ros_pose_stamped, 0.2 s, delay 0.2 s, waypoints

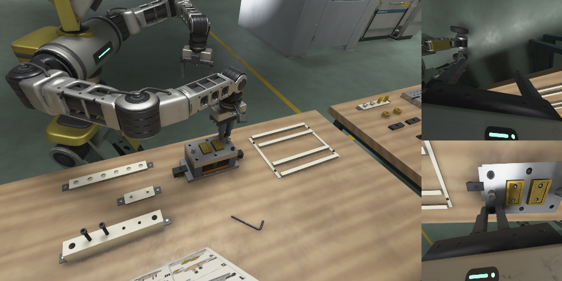R 528 -76 108, 1 0 -100, -75 -66 0, 19. L 381 200 157, 0 0 -100, 100 -3 0, 106. Base. Camera 509 -646 627, -3 71 -70, 99 12 8
right_pose: {position: {x: 0.5282, y: -0.0763, z: 0.1082}, orientation: {x: -0.912, y: 0.410, z: -0.003, w: 0.001}}
right_gripper: {position: 0.0188}
left_pose: {position: {x: 0.3806, y: 0.1998, z: 0.1571}, orientation: {x: 0.718, y: 0.696, z: 0.002, w: 0.000}}
left_gripper: {position: 0.1060}
base: {forward: 0.0000, left: 0.0000, turn_left: 0.000}

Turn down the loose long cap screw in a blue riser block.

right_pose: {position: {x: 0.5284, y: -0.0764, z: 0.1086}, orientation: {x: -0.998, y: -0.071, z: -0.002, w: 0.000}}
left_pose: {position: {x: 0.3809, y: 0.2003, z: 0.1574}, orientation: {x: 0.718, y: 0.696, z: 0.002, w: 0.000}}
base: {forward: 0.0001, left: 0.0001, turn_left: 0.000}
